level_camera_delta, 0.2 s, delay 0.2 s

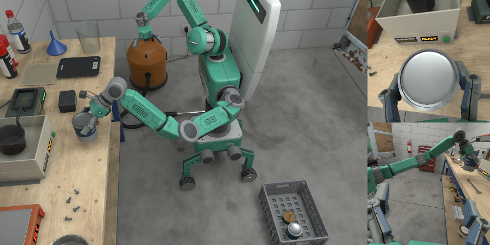R -183 970 1435, 21 9 -97, -98 10 -20, 116. L -408 971 882, -71 67 -24, -32 0 95, 86. Base. Camera 1998, 0 74 68, 100 0 0

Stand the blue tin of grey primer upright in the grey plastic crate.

R502499501500500500500 L503497501500500500490 B438502546
